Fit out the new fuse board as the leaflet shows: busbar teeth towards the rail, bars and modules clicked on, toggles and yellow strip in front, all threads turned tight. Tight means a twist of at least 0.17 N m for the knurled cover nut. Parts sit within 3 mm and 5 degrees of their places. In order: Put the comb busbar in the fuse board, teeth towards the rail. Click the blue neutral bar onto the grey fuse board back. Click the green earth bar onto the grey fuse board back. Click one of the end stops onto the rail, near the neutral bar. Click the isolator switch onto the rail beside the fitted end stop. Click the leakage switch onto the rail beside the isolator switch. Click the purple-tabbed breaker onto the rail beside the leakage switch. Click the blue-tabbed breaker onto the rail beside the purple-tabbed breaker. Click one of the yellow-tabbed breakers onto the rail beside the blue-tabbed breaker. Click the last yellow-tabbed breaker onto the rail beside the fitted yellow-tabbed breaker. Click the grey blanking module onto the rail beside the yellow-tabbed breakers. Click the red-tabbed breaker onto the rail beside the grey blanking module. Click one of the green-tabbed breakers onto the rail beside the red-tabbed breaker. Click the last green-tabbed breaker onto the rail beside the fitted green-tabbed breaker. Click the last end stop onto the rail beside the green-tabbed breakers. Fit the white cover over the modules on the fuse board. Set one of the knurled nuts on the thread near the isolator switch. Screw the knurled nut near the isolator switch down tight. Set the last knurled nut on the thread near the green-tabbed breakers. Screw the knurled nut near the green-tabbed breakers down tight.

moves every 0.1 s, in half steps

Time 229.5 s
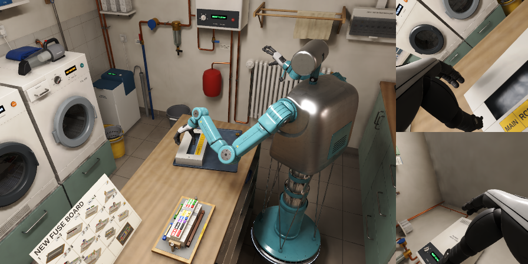C536 R610681707447522582460409499096t515488623i521606624m504606625e716712673 L479758588507599489597491478073t515497624i521409626m504409625e537735528

L485510617513494495500
L487512605511496495500
L489510585510498497500
L491508563508498499500
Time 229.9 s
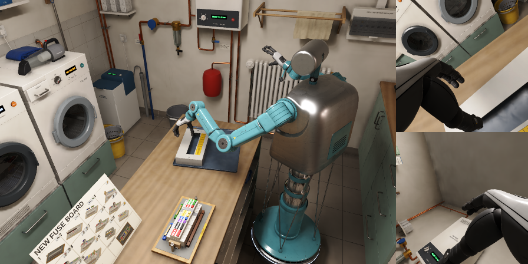C536 R610681707447522582460409499096t515488623i521606624m504606625e716712673 L477760609511599496598489481074t515497624i521409626m504409625e535732547

L496506534
hold
hold
L500502500502500500500
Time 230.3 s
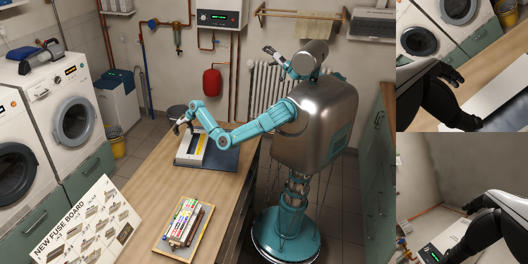C536 R610681707447522582460409499096t515488623i521606624m504606625e716712673 L476761612510599498598489481074t515497624i521409626m504409625e536731551

hold
L500504500
L502522500
L502546502
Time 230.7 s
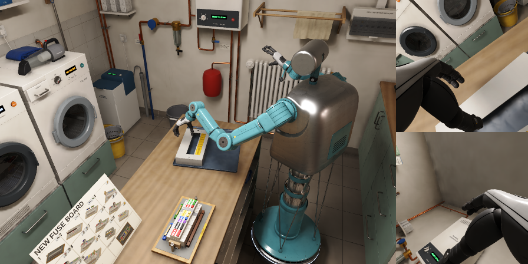C536 R610681707447522582460409499096t515488623i521606624m504606625e716712673 L476764612510599498598489481074t515497624i521409626m504409625e536732551

L502566502
L500570500
L502558500
L502540500
